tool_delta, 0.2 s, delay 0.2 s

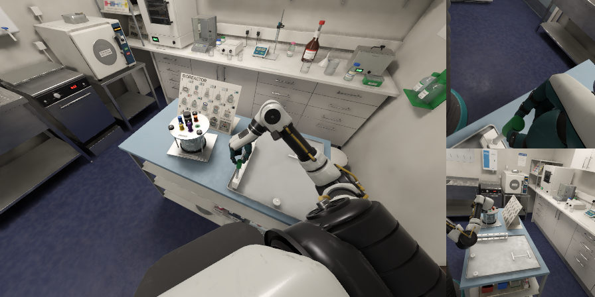R 64 490 343, 3 98 -21, -99 0 -14, 7, tips 15 31 124, 15 61 125, 7 44 64, -10 42 57, -22 40 52. Base. Head -25 50. Camera 688, 0 77 64, 100 0 0

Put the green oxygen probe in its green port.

R485506396493498513493t501514496i502485495m500501498r500501499l500500500 B500500500 E501500
